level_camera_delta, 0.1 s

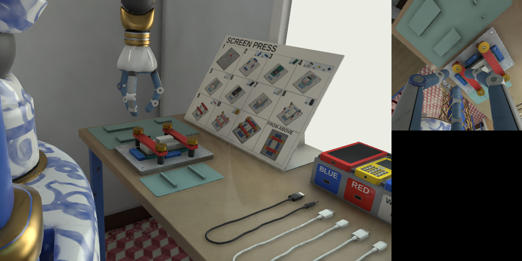R -126 249 809, 0 100 1, 80 0 -60, 35, tips 0 -25 147, 22 13 147, -22 13 146. Base. Camera 359, 2 35 94, 100 -6 0

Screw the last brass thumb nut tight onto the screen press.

R500476500500500500501i500500500m500500500 B500500500
